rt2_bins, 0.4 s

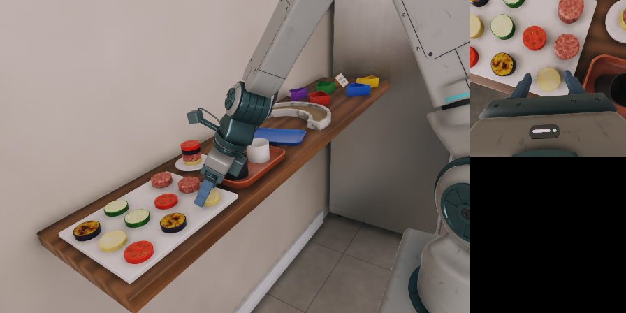R 554 -55 37, 47 16 -87, 31 -95 0, 68. Camera 115 419 414, 54 -73 -43, -83 -56 -10

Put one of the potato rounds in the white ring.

0 128 128 125 128 128 128 98
